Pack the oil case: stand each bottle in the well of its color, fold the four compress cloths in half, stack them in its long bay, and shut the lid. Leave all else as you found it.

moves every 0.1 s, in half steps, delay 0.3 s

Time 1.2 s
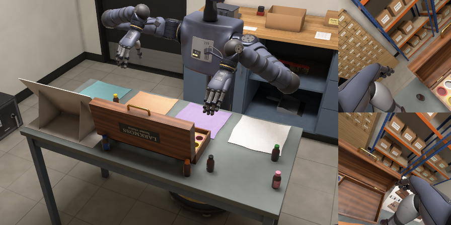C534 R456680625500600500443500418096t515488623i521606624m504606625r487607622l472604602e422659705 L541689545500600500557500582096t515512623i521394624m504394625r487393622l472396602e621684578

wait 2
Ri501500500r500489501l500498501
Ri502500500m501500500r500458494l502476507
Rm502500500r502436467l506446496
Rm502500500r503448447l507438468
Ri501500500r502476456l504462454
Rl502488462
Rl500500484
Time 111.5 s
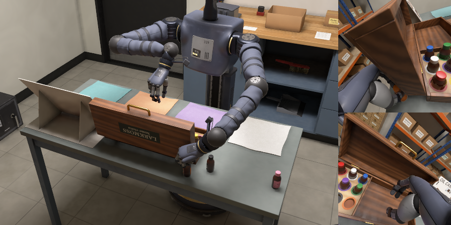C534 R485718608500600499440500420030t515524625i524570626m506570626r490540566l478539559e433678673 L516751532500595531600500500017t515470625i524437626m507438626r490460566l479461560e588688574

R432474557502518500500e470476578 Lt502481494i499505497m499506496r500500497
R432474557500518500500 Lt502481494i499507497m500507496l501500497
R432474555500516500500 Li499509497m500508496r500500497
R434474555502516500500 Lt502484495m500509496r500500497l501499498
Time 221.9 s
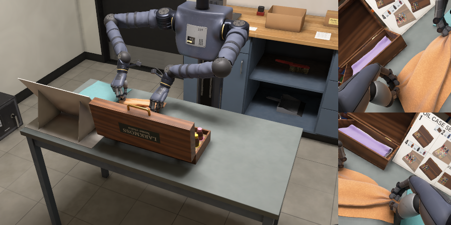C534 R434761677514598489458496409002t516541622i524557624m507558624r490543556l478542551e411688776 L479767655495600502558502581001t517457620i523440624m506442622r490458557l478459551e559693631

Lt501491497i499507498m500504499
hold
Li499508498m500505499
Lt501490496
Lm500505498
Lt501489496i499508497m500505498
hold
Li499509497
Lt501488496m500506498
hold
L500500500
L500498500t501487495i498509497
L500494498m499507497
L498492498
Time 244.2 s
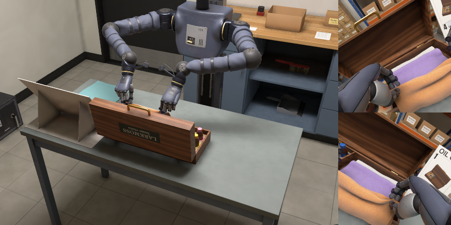C534 R448740629516598492457500410003t516541622i524557624m507558624r490543556l478542551e416684728 L491740608484598507543500590001t516459622i523442624m506443624r490457556l478458551e590679624

R488516475 L488516475
R488518475 L488518475500500500500
R488518475 L490518475
R490518475 L490518475
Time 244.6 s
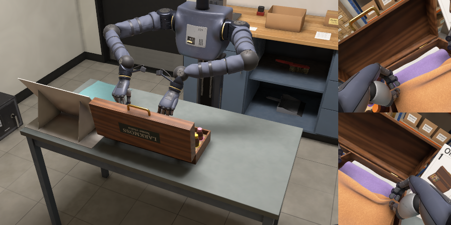C534 R445743623516598493457500410003t516540622i524557624m507558624r490543556l478542551e418685724 L489743602484598508542500591001t516459622i523442624m506443624r490457556l478458551e587681624

R490518477 L488518475e482506503
R490518477 L488518475e482506503
R488518477 L490518475e484510503
R490520477 L490520477e486514503
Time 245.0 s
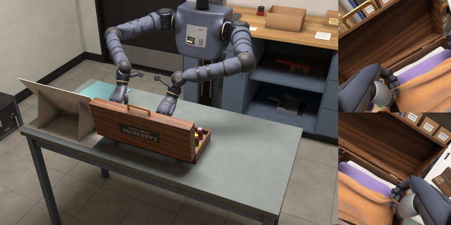C534 R442747617516598493457500410002t516540622i524557624m507558624r490543556l478542551e421687720 L486747597484598508542500591001t516459622i523442624m506443624r490457556l478458551e584684624

R488516477 L490516477e486510503
R491514479 L491516481e486510503
R491512481 L491512483e488506503
R493510485 L493510483
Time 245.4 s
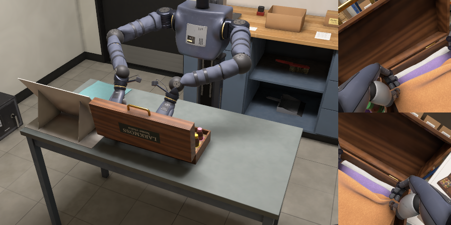C534 R440751612516598493457500410003t516540622i524557624m507558624r490543556l478542551e424689716 L484751592484598508542500591001t516459622i523442624m506443624r490457556l478458551e580685625

R493510487 L493508485
R495506488 L495506490
R497506492 L497506492
R496504496 L498504494
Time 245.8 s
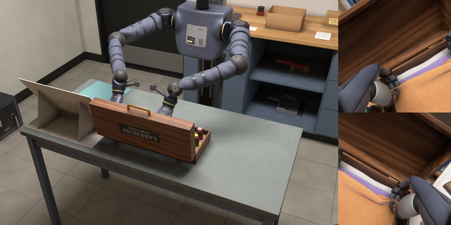C534 R438754608516598493457500410003t516540622i524557624m507558624r490543556l478542551e426691712 L482754588484598508542500591001t516459622i523442624m506443624r490457556l478458551e577687625

R498502496 L498502496
hold
hold
hold
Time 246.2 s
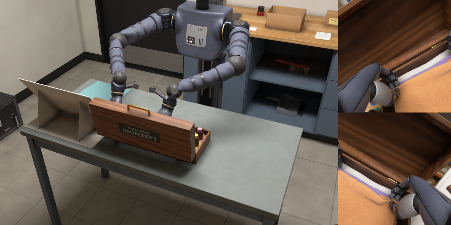C534 R437756606516598493457500410003t516540622i524557624m507558624r490543556l478542551e428692711 L481755586484598508542500591001t516459622i523442624m506443624r490457556l478458551e575688626

Rt501511496i499495499m499495498
Rt500503499i499499500m499499499r500499502l500500501
Rt499493501i500504501m500503501r500499505l501499504
Rt499490502i500506501m500505501r500498506l501498505
Rt499490502i500506501m500505501
Ri500503501m500503501
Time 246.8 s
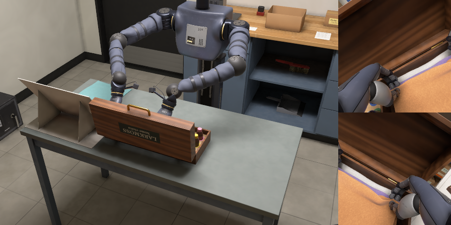C534 R437756606516598493457500410004t516540622i523558624m506559624r490543557l478542552e428692710 L481756585484598508542500591001t516459622i523442624m506443624r490457556l478458551e575688626

Rt500495500i500504500m500504500r500500502l500500502
Rr500500502
Ri500502500m500502500r500500502l500500502
Rr500500502
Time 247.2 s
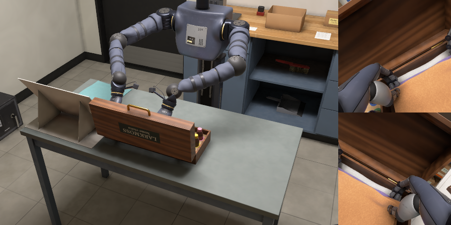C534 R437756606516598493457500410019t515530624i523564626m506564625r490541562l479540556e428692710 L481756585484598508542500591001t516459622i523442624m506443624r490457556l478458551e575688626

Rt500497500i500503500m500503500
Rm500503500r500499501l501499501
hold
hold
hold
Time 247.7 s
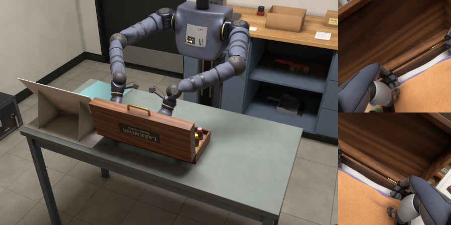C534 R437756606516598493457500410027t515526624i523568625m506568625r490541565l478540559e428692710 L481756585484598508542500591001t516459622i523442624m506443624r490457556l478458551e575688626

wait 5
Lt501489496i499507498m500505498r500500501
Lt500498499i500501499m500500499r500502504l500500502
Lt499508502i500496501m501495501r500503508l501503505
Lt499511502i501493501m501493501r500501505l501504506
Lt499512502i501493501m501493501r500500503l501502506
Lt500507501i500496501m500497501r500500502
Lt500502500i500499500r500500502l500500502
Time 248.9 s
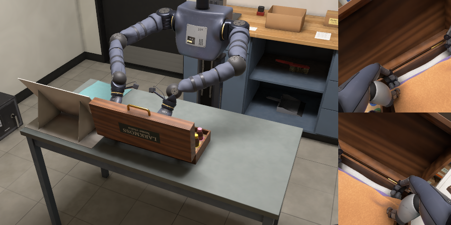C534 R437756606516598493457500410030t515524624i524569625m506569625r490540566l479539559e428692710 L481756585484598508542500591004t516460622i523441624m506441624r490459560l478459553e575688626

Lr500500502l500500501
Lt500505500i500496500m500495500r500500502
Lt500505500
hold
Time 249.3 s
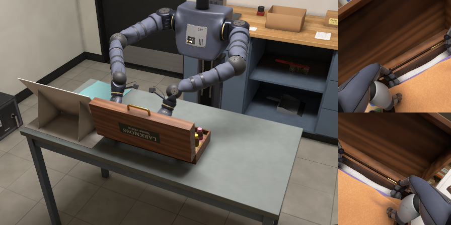C534 R437756606516598493457500410030t515524624i524569625m506569625r490540566l479539559e428692710 L481756585484598508542500591021t515471624i524435626m506436625r490459564l479461559e575688626

hold
hold
hold
L500498500
L500494500
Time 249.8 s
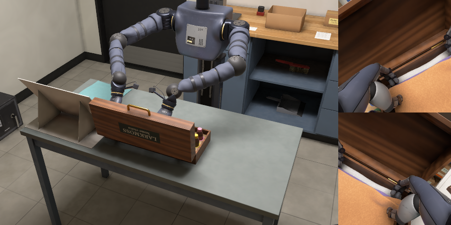C534 R437756606516598493457500410030t515524624i524569625m506569625r490540566l479539559e428692710 L481756585484598508542500591030t515476624i524431626m506431625r490459566l479461560e575688626

L500486502
R500496500500500502500 L502478502
R502492502500500506500 L502470502
R502486502499500508500 L504462502
R502484502497502512500 L509458509
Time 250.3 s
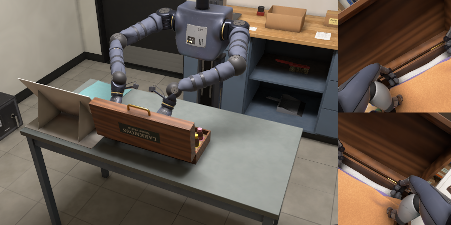C534 R437756606516598493457500410030t515524624i524569625m506569625r490540566l479539559e428692710 L481754586484598508542500591030t515476624i524431626m506431625r490459566l479461560e575688626

R502486502497502516500 L517456517500500504500e532472494
R502490502499500518500t501502500i500499500m500499500 L526460524
R500494504499502520500t501508499i500496499m500496499r500500499l500500499 L534466528498500506500
R502498504499502520500t500504500i500496500m500495500r500500501l500500501 L536472533498500506500
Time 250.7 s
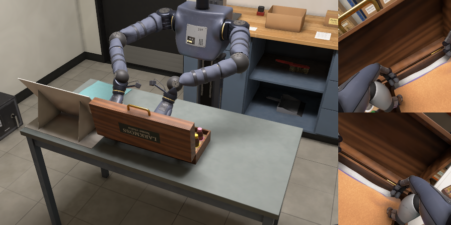C534 R437753606508599491457496410030t515524624i524569625m506569625r490540566l479539559e428690711 L482746587484598507542500591030t515476624i524431626m506431625r490459566l479461560e577684625

R500500504499502520500t500503500i500496500l500500501 L538474533498500506500
R500500504499502518500t500501501i500497501m500497501r500500501 L532476528500502506500
R500502506499502516500t500501500i500499500m500499500l500500499 L528480524500502504500
R500502504499500512500t501509498i500496499m500496498r500500497l500500498 L523484522500500504500
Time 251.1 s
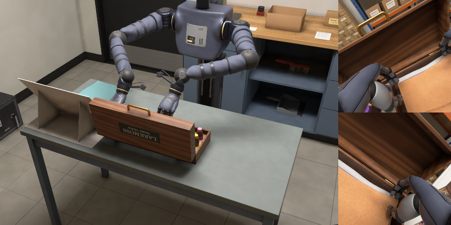C534 R436752607494599490457488410021t515529624i524566625m506565625r490540566l479539560e428688710 L489738593479598505542504591030t515476624i524431626m506431625r490459566l479461560e588680624

R500502502499500510500t500502500i500498500m500498500r500500499l500500499e500500502 L519488517e524490502
R500500502499500508500t500506498i500496499m500496499r500500498l501500499e500500500 L515490513500500502500
R500500502500502506500t500498500i500501500m500501500r500500501l501500501e502502496 L509492509
Rt499497501i500501500m500502500 L506496504
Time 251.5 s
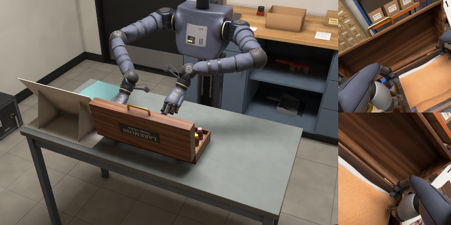C534 R436752608483598489458483411014t516534623i524562625m506562624r490540565l478539559e428688709 L495734598476597505542506591030t515476624i524431626m506431625r490459566l479461560e597679624

Rm500502501l500500501
Rm500501501
hold
hold
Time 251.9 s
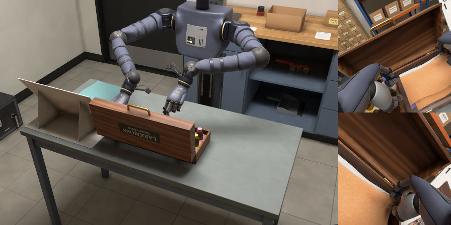C534 R435752608479597489458481411015t515533624i524562625m506562624r490540566l479539559e429689709 L497733600475597504542507590030t515476624i524431626m506431625r490459566l479461560e600678624

R500498500500498500500t500495500i500505500m500504500
R500496498502496498500t500496500
R498494496504494498500t500491500i500509500m500508500
R498492494506492498500
R499492492508490497500
R501494490510488497500
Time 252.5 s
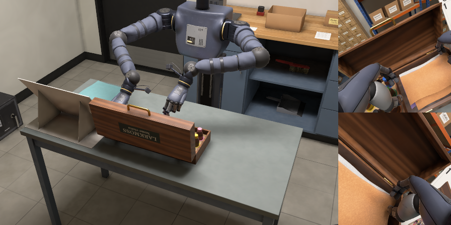C534 R435752608480597490459482411023t515528624i524566625m506566625r490540566l479539560e428688709 L497733600475597505542506590030t515476624i524431626m506431625r490459566l479461560e600678624

R499498490510488499500
R499502490510490499500
R497508492508492499500
R498512494506494498500
